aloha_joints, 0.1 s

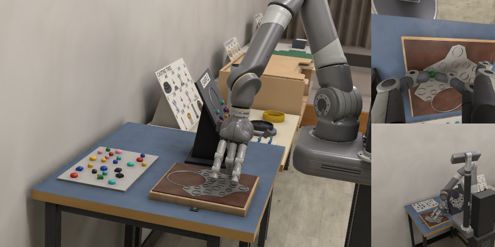R joints 47 26 79 144 -48 36 -36, 341 173 889, 1 14 -99, 0 99 14, 9, tips 0 -19 157, 30 111 168, 0 13 160, -30 110 168. Torso joints 722. Camera 74 1777 1525, 24 -93 -29, -96 -28 8
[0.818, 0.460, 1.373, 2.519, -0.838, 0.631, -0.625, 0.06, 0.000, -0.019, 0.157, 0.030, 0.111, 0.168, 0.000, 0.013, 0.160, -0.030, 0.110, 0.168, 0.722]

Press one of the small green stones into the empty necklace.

[0.791, 0.465, 1.340, 2.524, -0.849, 0.615, -0.611, 0.00, 0.000, -0.017, 0.157, 0.030, 0.117, 0.163, 0.000, 0.010, 0.159, -0.030, 0.110, 0.168, 0.722]
